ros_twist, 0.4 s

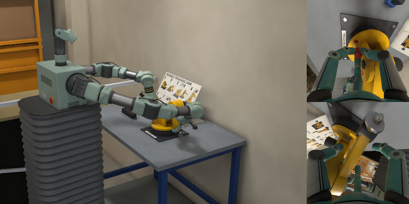R 579 -327 142, 6 80 -59, -100 8 0, 80, tips 0 -48 147, 42 24 147, -42 24 147. L 584 -105 127, 12 -11 -99, 83 55 5, 13, tips 0 15 145, 12 -7 145, -13 -8 145. Base. Camera -850 -2006 1059, 57 75 -34, 80 -60 1

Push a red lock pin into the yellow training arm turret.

right_twist: {linear: {x: 0.000, y: 0.000, z: 0.000}, angular: {x: 0.00, y: 0.00, z: 0.00}}
right_gripper: {position: 0.080}
right_thumb: {thumb_x: 0.000, thumb_y: 0.000, thumb_z: 0.000}
right_index: {index_x: 0.000, index_y: 0.000, index_z: 0.000}
right_middle: {middle_x: 0.000, middle_y: 0.000, middle_z: 0.000}
left_twist: {linear: {x: -0.001, y: 0.000, z: -0.070}, angular: {x: 0.00, y: 0.00, z: 0.00}}
left_gripper: {position: 0.013}
left_thumb: {thumb_x: 0.000, thumb_y: 0.000, thumb_z: 0.000}
left_index: {index_x: 0.000, index_y: 0.000, index_z: 0.000}
left_middle: {middle_x: 0.000, middle_y: 0.000, middle_z: 0.000}
cmd_vel: {linear: {x: 0.000, y: 0.000}, angular: {z: 0.000}}
